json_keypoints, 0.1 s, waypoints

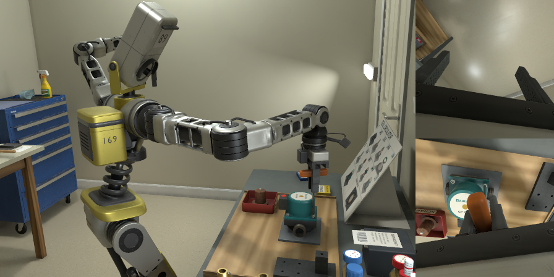R 378 -516 173, 0 0 -100, -47 -88 0, 17. L 310 449 403, 0 0 -100, 0 100 0, 110. Base. Camera -445 -1285 615, 51 82 -25, 85 -53 -4
{"right": {"points": [377.3, -515.7, 293.0, 386.5, -499.6, 173.0, 369.0, -532.4, 173.0]}, "left": {"points": [310.3, 448.7, 523.5, 310.2, 513.7, 403.4, 310.6, 383.7, 403.5]}, "base": [0.0, 0.0, 0.000]}

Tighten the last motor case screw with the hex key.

{"right": {"points": [378.0, -516.0, 289.1, 388.1, -514.1, 169.1, 368.0, -517.8, 169.1]}, "left": {"points": [311.0, 448.0, 523.7, 310.5, 513.1, 403.7, 311.4, 383.1, 403.6]}}
